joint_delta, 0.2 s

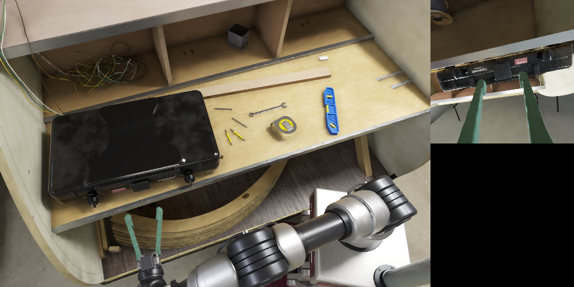R joints -34 67 -5 70 -79 90 137, 694 95 62, 40 -91 -6, 92 40 0, 78. Torso joints 314. Camera 428 343 951, 9 -52 -85, -99 -16 -1

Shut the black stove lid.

done
